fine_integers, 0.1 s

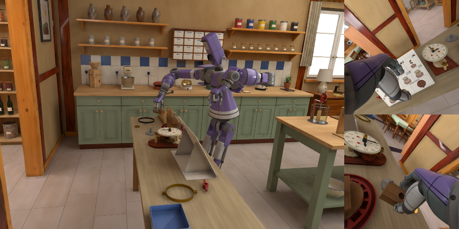R 467 -225 177, 1 1 -100, 91 41 1, 39, tips 15 18 124, 24 72 126, 7 73 125, -10 42 56. L 371 400 371, 0 -1 -100, -96 26 0, 56, tips 15 -11 125, 24 -83 126, 6 -82 125, -10 -40 66. Base. Camera 1521 1740 779, -50 -82 -27, -86 51 5
46701,-22523,17747,-17084,-26362,-160,3916,1522,1830,12430,2429,7234,12576,656,7257,12539,-1007,4231,5638,37137,39986,37117,19031,-24953,61,5611,1548,-1134,12454,2387,-8258,12569,645,-8233,12540,-1002,-4014,6589,0,0,0

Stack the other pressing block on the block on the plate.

44657,-19634,20747,-14959,-27614,-160,2414,1611,3315,12165,2344,6441,12440,621,6500,12336,-1005,4254,5621,37136,39992,37129,19034,-24957,61,5648,1543,-1164,12453,2385,-8275,12570,639,-8202,12535,-1002,-3981,6539,-2,18,0
